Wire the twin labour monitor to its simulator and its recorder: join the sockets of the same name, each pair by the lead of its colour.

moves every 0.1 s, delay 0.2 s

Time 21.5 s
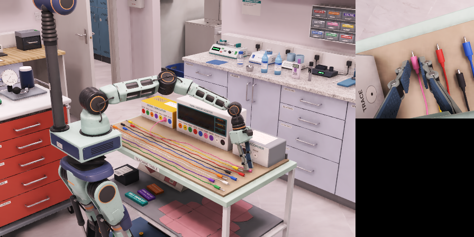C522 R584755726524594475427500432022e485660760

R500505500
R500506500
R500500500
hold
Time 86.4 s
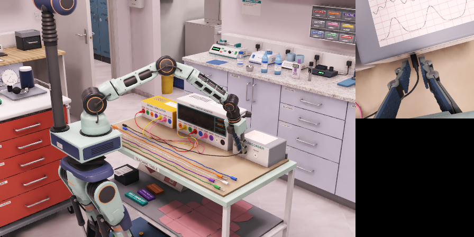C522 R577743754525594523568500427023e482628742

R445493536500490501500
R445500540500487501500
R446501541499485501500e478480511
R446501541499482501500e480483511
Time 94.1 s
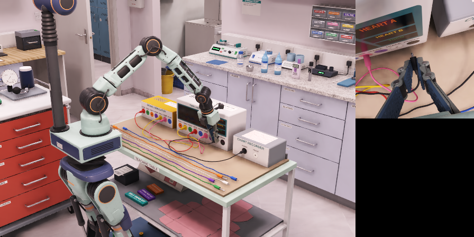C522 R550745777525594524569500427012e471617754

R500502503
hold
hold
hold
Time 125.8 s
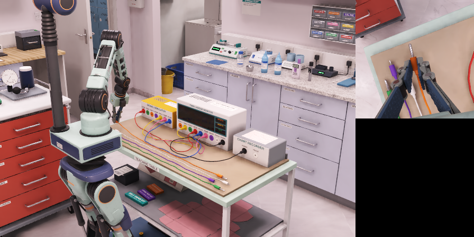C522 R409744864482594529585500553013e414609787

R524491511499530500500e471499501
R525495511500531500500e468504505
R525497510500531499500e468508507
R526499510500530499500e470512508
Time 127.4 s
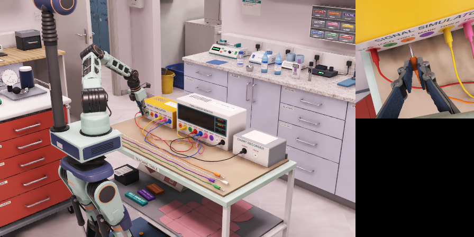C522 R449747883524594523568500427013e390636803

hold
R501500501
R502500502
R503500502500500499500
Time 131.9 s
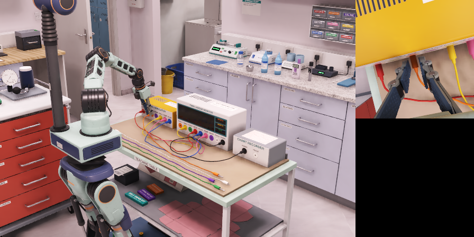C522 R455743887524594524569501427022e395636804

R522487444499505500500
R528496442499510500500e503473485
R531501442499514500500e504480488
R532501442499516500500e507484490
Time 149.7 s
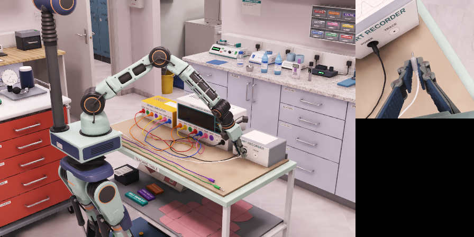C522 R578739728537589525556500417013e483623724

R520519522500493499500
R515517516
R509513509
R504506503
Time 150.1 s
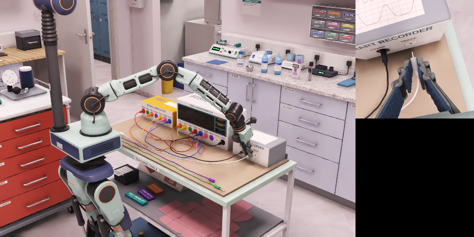C522 R586746738532590531569500428013e489637726

hold
hold
hold
R501500501
R502500502
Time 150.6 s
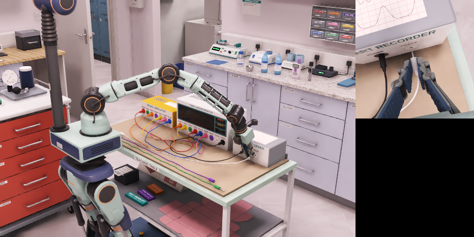C522 R587748739533589531569500427013e490639727

R504500503
R504500504
R504500504
R505499503
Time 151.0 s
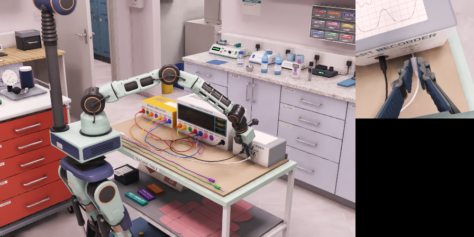C522 R589748740533589531569500427013e490640727

R504500503
R504500504
R505500505
R505500505
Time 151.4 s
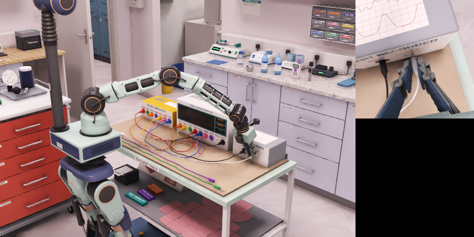C522 R590748741533589531569500427013e491642728

R505499505
R506499506
R507499507
R508499508
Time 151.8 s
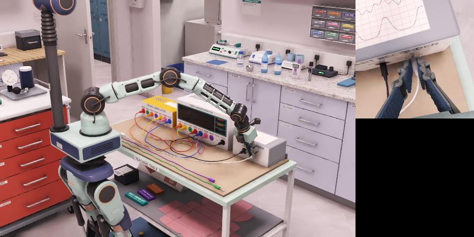C522 R591748742532590530569500427013e491644729

R508499508
R509498509
R511498511
R501501501500500500500
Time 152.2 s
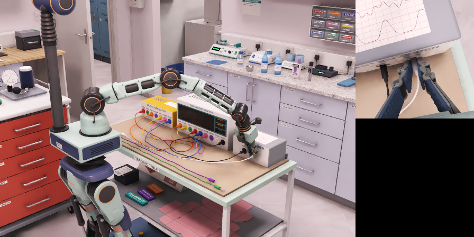C522 R592748743531590530569500427013e492646729

R501500501501500498500
hold
R501500502
hold
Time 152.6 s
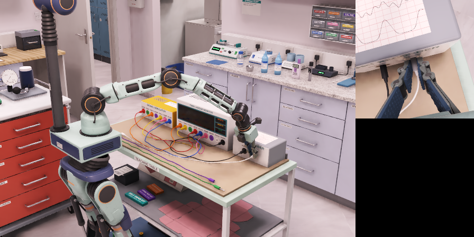C522 R592748743532590530569500427013e491645729

hold
R500499501501500499500
R499499500
hold
hold
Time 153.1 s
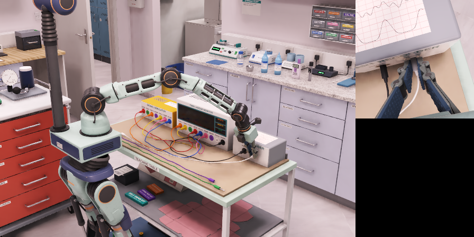C522 R592748743532590530568500427013e491644729

hold
R499499500501500500510
R499499500501500500509
hold
hold
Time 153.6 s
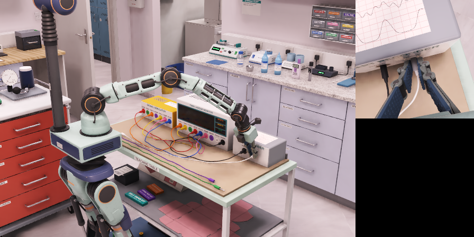C522 R592748743532589531568500427022e491643728

R498497498
R493488494
R482480494
R465477502
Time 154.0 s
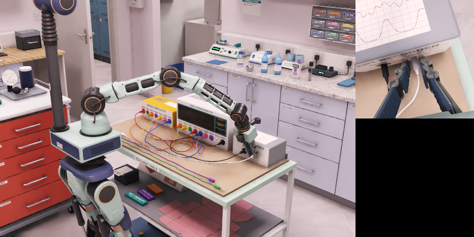C522 R590746742533589531568500427022e490640728

R450480513500498500500
R443487524499493500500
R441496530499489501500
R442501534499486502500
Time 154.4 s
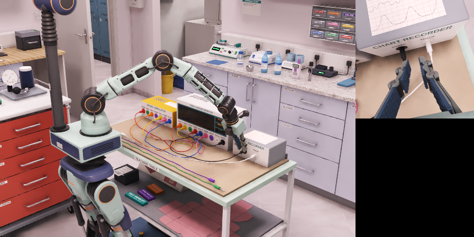C522 R571737746532589532571499430022e480619728

R442501535499484502500e482478506
R442501535499482502500
R442502535499481502500
R442502534499480502500
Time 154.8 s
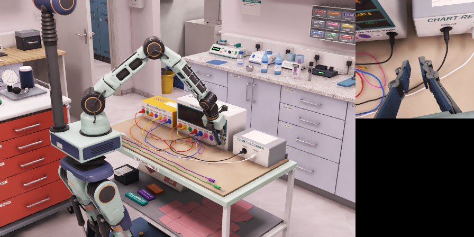C522 R546737761523590537585499448022e471608729

R442502534498479502500
R442501535498479501500
R442501535499479501500
R443501533499479501500e487492514
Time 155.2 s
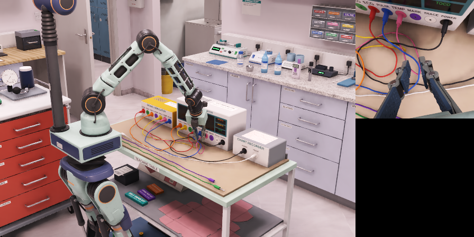C522 R521738776511591540597499476022e465602732

R442502534498478501500
R441501535498478501500
R441501534498478501500
R442501534499479500500
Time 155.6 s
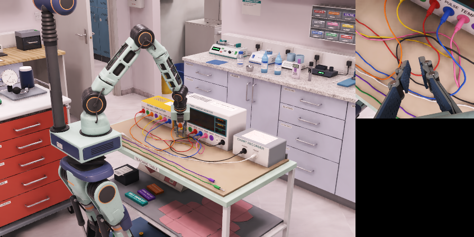C522 R496738791497592538600500507022e459598738

R443501534499480500500
R443501533499480501500
R443501533499481500500
R443501533499483500500e480499528
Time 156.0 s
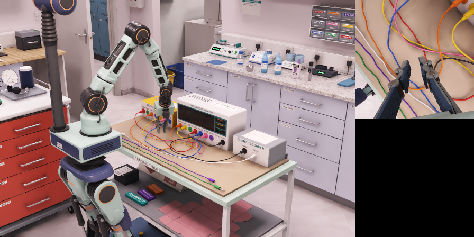C522 R471738806486593534593500538022e453597747

R442500534499484500500
R443500534499485500500
R444503533499488500500
R445508532500493500500
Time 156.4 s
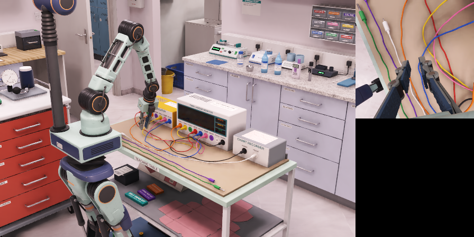C522 R446739820479594528580500559022e444597759

R450514529
R460521523
R473524516
R486522509
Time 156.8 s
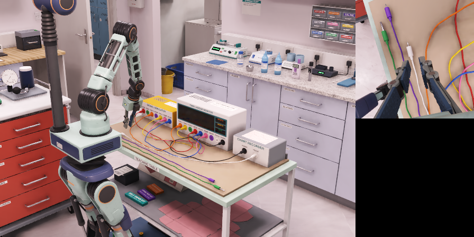C522 R424746834478594526576500564022e437602772

R494515504
hold
hold
hold
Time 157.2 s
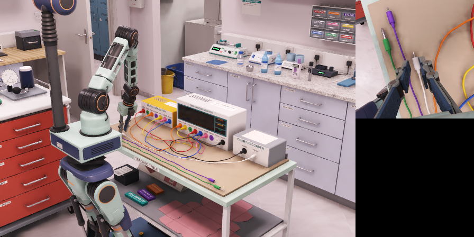C522 R421751835477594526577500564022e439607777

hold
hold
R500501500
R501502500
R502504501
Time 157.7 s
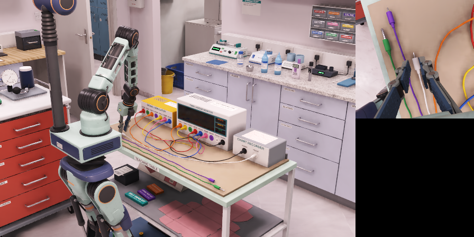C522 R421751835477594527577500564022e439607777

R502505501499499500500
R502506501
R501506501
R500505501
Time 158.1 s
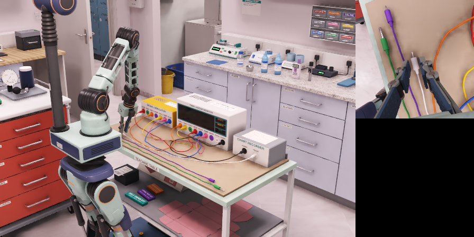C522 R422754836477594526576501565022e439609778

R500505500
R500506500
R500506500
R500505500
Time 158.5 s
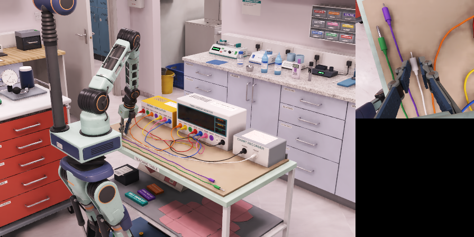C522 R422756836477594525576501565022e441611779

R500505500
R500500500
hold
hold
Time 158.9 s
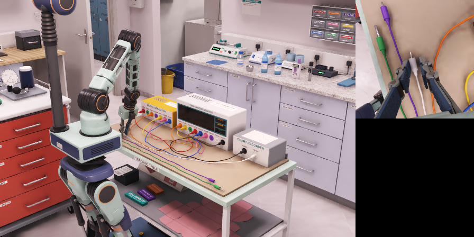C522 R422757836477594526576501565022e441611780

hold
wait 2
R500500500500500500478
hold
hold
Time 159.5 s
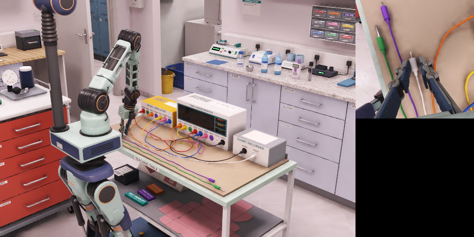C522 R422757836477594526576501565020e441611780

hold
hold
hold
hold
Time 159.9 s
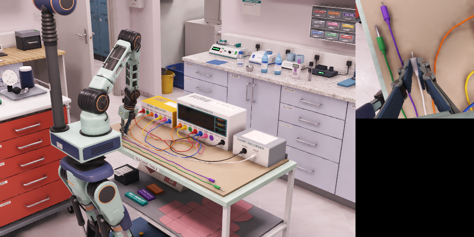C522 R422757836477594526576501565013e441611780

hold
R500489499
R502476498
R513462494500502499500
R527458488500506500500
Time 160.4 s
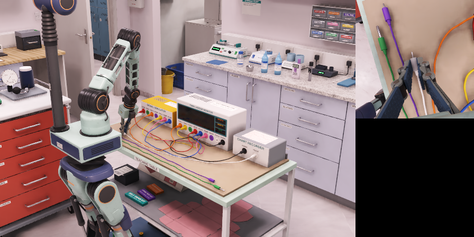C522 R422752836477594526576500565013e439607777

R543467480500513500500
R555482474500519501500
R561494472500523501500
R563499472499526500500e513495480
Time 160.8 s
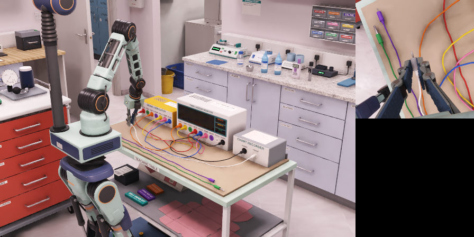C522 R439738828483594530586500550013e439597763

R562500472499528499500e509497484
R562500472500530499500e509498485
R563500471500531499500e510499488
R562500472500531500500e509501492
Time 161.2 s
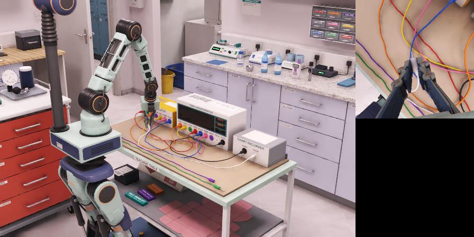C522 R469738814498594534600500505013e445595754

R561500472499531500500e507503496
R561501472499531499500e506504500
R562500472500530499500e507506504
R562500472500527499500
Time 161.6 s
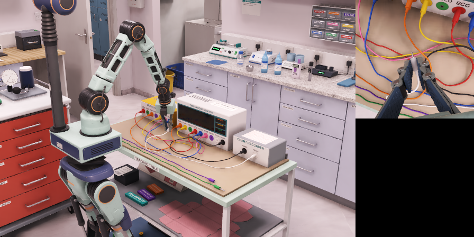C522 R493738803512594532594500465013e449596752

R562500472499525500500
R561501472499522500500
R561503474500515499500
R559507478500509499500
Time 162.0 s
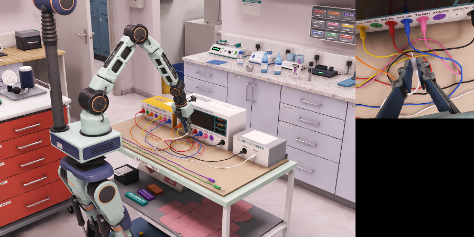C522 R520738790522594525574501433013e453601756

R551515487
R538520498
R523519505500500498500
R512514507
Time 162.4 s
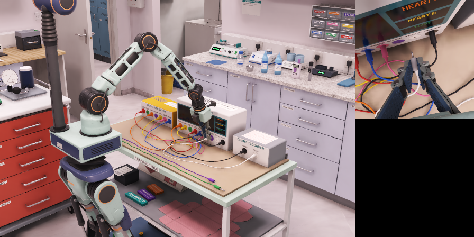C522 R541744784524594523568500427013e465613757

R504508505
hold
hold
hold
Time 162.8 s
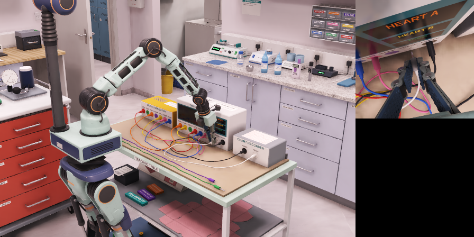C522 R544748786525594523568499427013e468617759

R500500501
R502499502
R503499503
R504499504e499503505
R504500504501500500500e500504505
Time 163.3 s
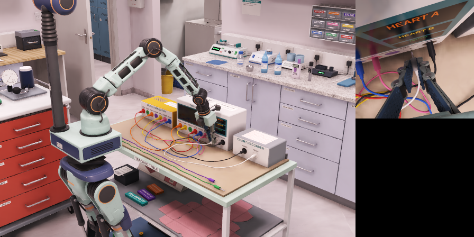C522 R545747787525594523568500427013e468617759

R504500504e500504504
R504500504e501503503
R504500504e501503503
R505500505e501503502
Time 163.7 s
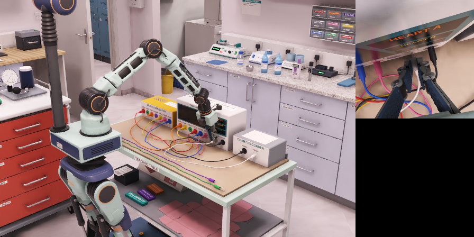C522 R547747788525594524569500427013e468619761

R506500506e501504502
R506500506e501504503
R507499507e501504503
R509499508e501504502
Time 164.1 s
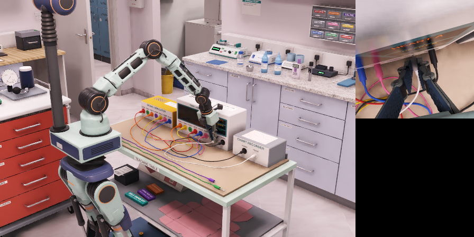C522 R547747789524594523569500427013e468620762

R510499509e502504502
R511499511e502504502
R510499510e501503502
R501501501500500500500
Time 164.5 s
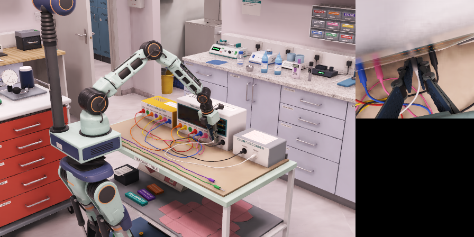C522 R549747790523595523569501427013e468622764

R501500501501500498500
hold
R501500501
hold
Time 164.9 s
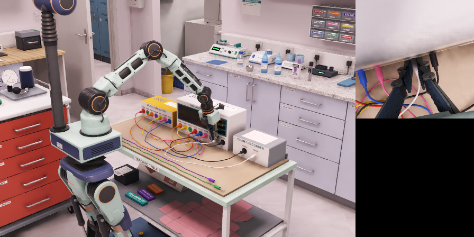C522 R549748790524594523568500427013e468621763

hold
R500499500501500499500
R499499499
hold
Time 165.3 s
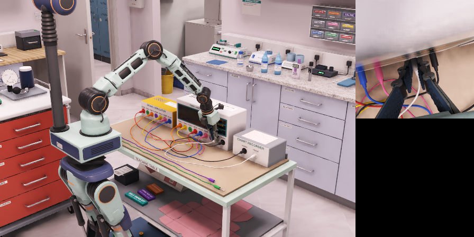C522 R549748790525594523568500427013e468620763

hold
R500500500
hold
hold
hold
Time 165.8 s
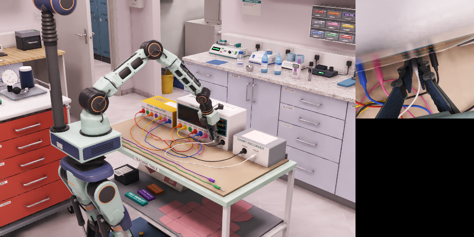C522 R549748790525594524568500427013e468620762

R500500500500500500510
hold
hold
hold
R498496498
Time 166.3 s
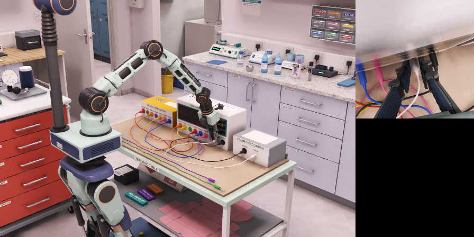C522 R549748790525594524568500427023e468620762

R492487495
R481480495
R463478502500499500500
R448482512500496500500
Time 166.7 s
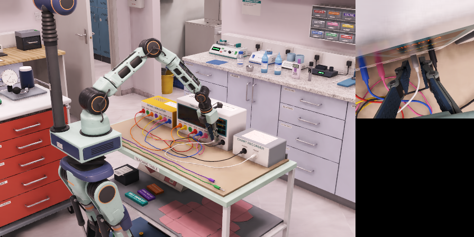C522 R545743788525594524568500427023e465615761

R441489520500490500500
R439497525499485501500
R440501527499482501500
R438502528500480501500
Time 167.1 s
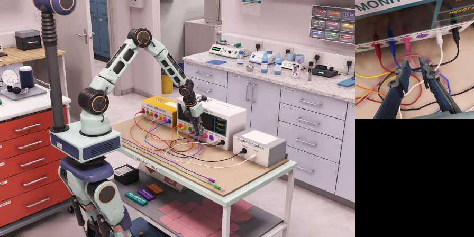C522 R521737796522594527577500437023e454603758

R439501527500478501500e487490497
R440501527500476500500e487492500
R440501528500475500500e489494502
R439501528500475501500e491496503
